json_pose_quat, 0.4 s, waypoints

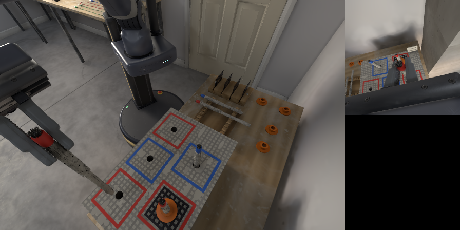R 691 -317 432, 68 30 -66, 43 -90 3, 14. Base. Camera 849 -227 609, -56 27 -79, 50 86 -6
{"arm": {"position": [0.691, -0.317, 0.432], "rotation": [0.077, -0.888, -0.206, -0.403], "gripper": 0.014}, "base": [0.000, 0.000, 0.000]}

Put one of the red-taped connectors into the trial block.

{"arm": {"position": [0.692, -0.318, 0.306], "rotation": [0.087, -0.890, -0.188, -0.406], "gripper": 0.000}}
